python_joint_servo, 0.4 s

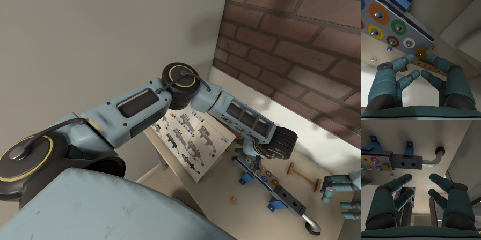R joints 75 74 -78 105 100 -102 138, 378 -342 1052, -33 10 -94, -28 -96 0, 33, tips 19 -24 131, 19 25 131, -19 24 131, -19 -24 131. L joints 91 -7 -110 81 -106 76 -162, 460 -91 980, 33 9 -94, -27 96 0, 21, tips 19 18 130, 19 -19 131, -19 -9 127, -19 8 127. Torso joints 805. Base. Camera 119 35 1497, 52 31 -80, 50 -86 0
right.servo_j([1.310, 1.289, -1.368, 1.827, 1.746, -1.779, 2.404])
right.gripper.move(0.033)
right.move_thumb(0.019, -0.024, 0.131)
right.move_index(0.019, 0.025, 0.131)
right.move_middle(-0.019, 0.024, 0.131)
right.move_ring(-0.019, -0.024, 0.131)
left.servo_j([1.588, -0.124, -1.917, 1.406, -1.852, 1.323, -2.824])
left.gripper.move(0.021)
left.move_thumb(0.019, 0.018, 0.130)
left.move_index(0.019, -0.019, 0.131)
left.move_middle(-0.019, -0.009, 0.127)
left.move_ring(-0.019, 0.008, 0.127)
torso.move(0.805)
base.move(0.000, 0.000, 0.000)

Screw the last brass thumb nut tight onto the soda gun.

right.servo_j([1.310, 1.290, -1.367, 1.828, 1.747, -1.778, 2.404])
left.servo_j([1.513, -0.294, -1.848, 1.039, -1.676, 1.607, -2.123])
left.gripper.move(0.029)
left.move_thumb(0.018, 0.022, 0.131)
left.move_index(0.019, -0.023, 0.130)
left.move_middle(-0.019, -0.022, 0.130)
left.move_ring(-0.019, 0.022, 0.131)
